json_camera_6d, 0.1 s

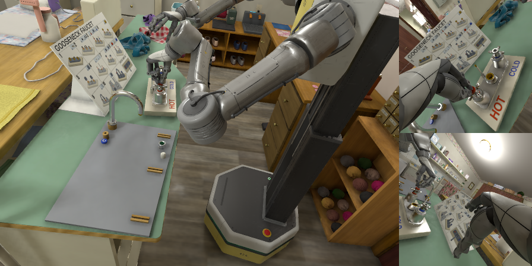R -186 -481 1197, -50 86 13, -44 -12 -89, 104, tips 9 -10 133, 25 112 135, 6 113 135, -11 113 131. L -158 -212 965, -12 75 65, 89 38 -26, 0, tips 17 -44 135, 26 -56 136, 6 -56 135, -11 -43 71. Base. Camera 1479, 12 -75 -66
{"right": {"position": [-0.186, -0.481, 1.197], "rotation": [0.750, 0.501, -0.432, -0.437, -0.115, -0.892], "gripper": 0.104, "thumb": [0.009, -0.010, 0.133], "index": [0.025, 0.112, 0.135], "middle": [0.006, 0.113, 0.135], "ring": [-0.011, 0.113, 0.131]}, "left": {"position": [-0.158, -0.212, 0.965], "rotation": [0.440, -0.549, 0.711, 0.889, 0.376, -0.260], "gripper": 0.000, "thumb": [0.017, -0.044, 0.135], "index": [0.026, -0.056, 0.136], "middle": [0.006, -0.056, 0.135], "ring": [-0.011, -0.043, 0.071]}, "base": [0.000, 0.000, 0.000]}

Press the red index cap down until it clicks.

{"right": {"position": [-0.186, -0.481, 1.197], "rotation": [0.750, 0.501, -0.432, -0.437, -0.115, -0.892], "gripper": 0.104, "thumb": [0.009, -0.010, 0.133], "index": [0.025, 0.112, 0.135], "middle": [0.007, 0.113, 0.135], "ring": [-0.011, 0.113, 0.131]}, "left": {"position": [-0.158, -0.207, 0.970], "rotation": [0.441, -0.549, 0.710, 0.889, 0.376, -0.261], "gripper": 0.000, "thumb": [0.018, -0.055, 0.132], "index": [0.024, -0.050, 0.134], "middle": [0.006, -0.051, 0.133], "ring": [-0.011, -0.043, 0.068]}, "base": [0.000, 0.000, 0.000]}
